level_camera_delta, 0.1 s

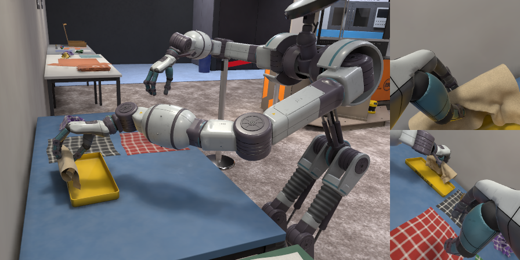R -149 339 1507, -6 100 -7, -75 -10 -66, 49, tips 21 23 154, 30 93 155, 6 93 155. L -426 474 1057, -50 84 -22, 76 54 35, 29, tips 21 -30 154, 29 -78 155, 6 -80 155. Base. Camera 1433, 1 33 94, 100 -4 0

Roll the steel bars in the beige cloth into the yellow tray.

R501499500500500500501t500500500i500500500m500500500 L502506501499500503486t503461487i500521493m500513495 B500500500
